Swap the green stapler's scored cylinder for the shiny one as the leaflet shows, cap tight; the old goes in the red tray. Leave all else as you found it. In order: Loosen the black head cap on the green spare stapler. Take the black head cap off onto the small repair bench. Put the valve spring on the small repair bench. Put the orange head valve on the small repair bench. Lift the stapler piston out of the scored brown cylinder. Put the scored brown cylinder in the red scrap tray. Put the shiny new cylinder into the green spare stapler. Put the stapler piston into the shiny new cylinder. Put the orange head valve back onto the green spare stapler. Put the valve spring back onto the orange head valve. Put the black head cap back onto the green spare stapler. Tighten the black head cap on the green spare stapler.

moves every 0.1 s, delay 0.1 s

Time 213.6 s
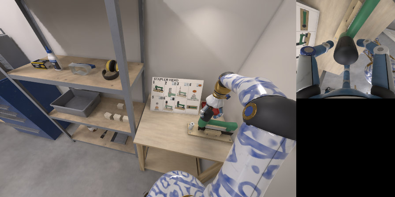C542 R594630358500600500481500402071t500457647i539519647m463524646e567547284 E518542

Rm499498500
R500498500t500497500i501503500m498500500
R500487500t500492500i506505500m493503500
R500475499t500487500i511507500m488506500
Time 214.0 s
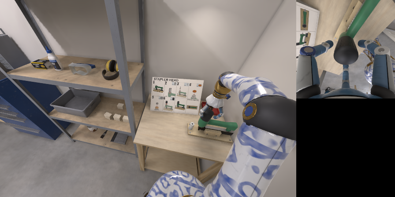C542 R594628358500600500481500402075t500454647i540523647m461523647e566546283 E518542

R499468497t500488500i511506500m489506500
R499468496500499499500
R498474495504497497500
R497482493508495495500t500498500i502502500m498501500
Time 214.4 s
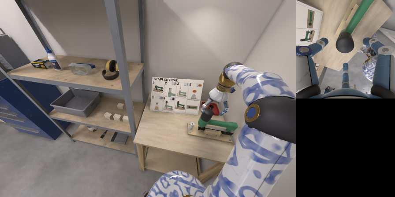C542 R593616356502600503483503401099t500442647i550528647m450529647e564543279 E518542

R496486491511492493500t500495500i505503500m495503500
R496488491512491492500i504503500
R495489490513491492500
R495489489514491492500
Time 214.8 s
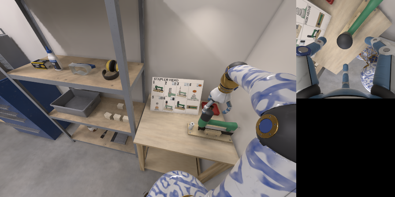C542 R592611353511597521497521402108t500438647i554531647m446531647e556537265 E518542

R495489488514491492500
R495491489512491493500
R498494493507495495500
hold
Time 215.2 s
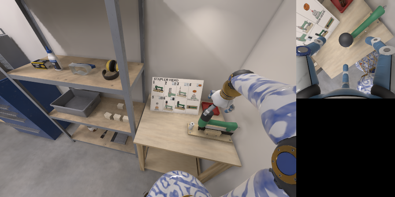C542 R590607349517591539511537408109t500438647i554531647m446531647e549534252 E518542

R500500500500500500500
hold
hold
hold
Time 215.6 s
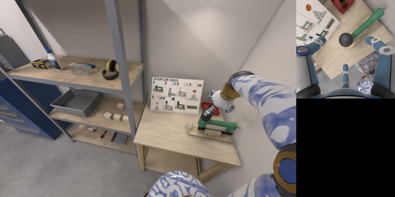C542 R590607349517591539511537408109t500438647i554531647m446531647e548534252 E518542

hold
hold
hold
hold
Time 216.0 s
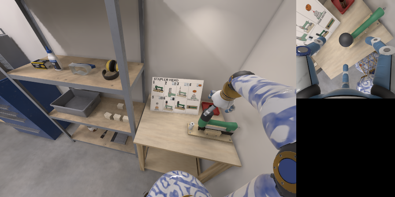C542 R590607349517591539511537408109t500438647i554531647m446531647e548534252 E518542

hold
hold
hold
hold
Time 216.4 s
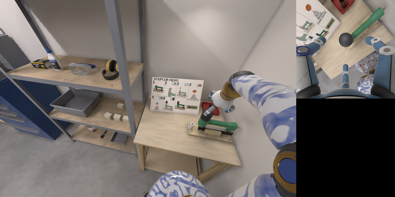C542 R590607349517591539511537408109t500438647i554531647m446531647e548534252 E518542

done
